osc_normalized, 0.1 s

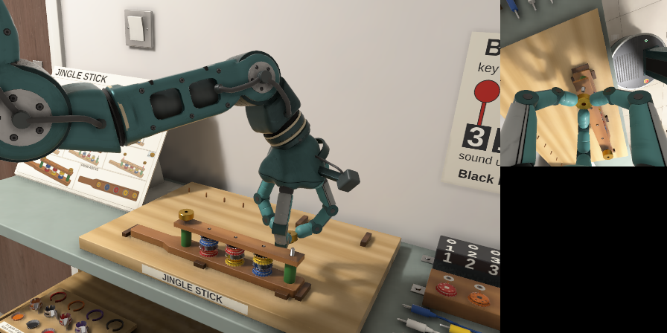R 457 -234 108, 0 0 -100, -68 73 0, 20, tips 0 -19 136, 17 10 136, -15 8 136. Base. Camera -70 -461 414, 82 46 -33, 51 -86 5

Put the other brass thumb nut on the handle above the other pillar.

[-0.001, -0.013, -0.013, 0.000, 0.000, 0.000, 0.92, 0.000, 0.000, 0.000, 0.000, 0.000, 0.000, 0.000, 0.000, 0.000, 0.000, 0.000, 0.000]
